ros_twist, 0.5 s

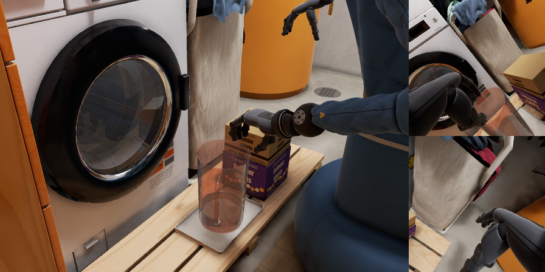R 494 -302 515, 0 0 -100, 100 0 0, 96, tips 17 -13 122, 29 106 123, 6 107 125, -18 107 121. L 365 250 380, 39 -9 -92, -90 19 -40, 38, tips 16 -19 123, 26 -74 125, 6 -75 124, -15 -74 121. Camera -51 1021 891, 51 -70 -50, -81 -59 1

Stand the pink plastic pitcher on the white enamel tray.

finished: true
